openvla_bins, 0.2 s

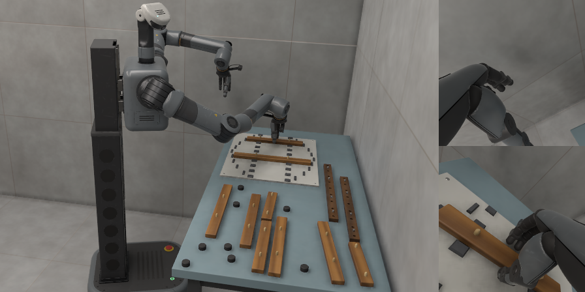R 260 -38 2188, -2 91 41, 16 -40 90, 41, tips 16 17 124, 26 75 125, 6 74 125, -14 42 56. L 34 -282 2403, -4 92 38, -9 37 -92, 96, tips 17 13 122, 29 -106 123, 6 -107 125, -18 -107 121. Base. Camera 814, 4 -92 -38

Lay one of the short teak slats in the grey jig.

121 114 110 128 116 125 109 128 128 128 128 128 128 128 128 128 128 127 132 128 128 128 128 128 128 255 128 128 128 128 128 128 128 128 128 128 128 128 128 128 128
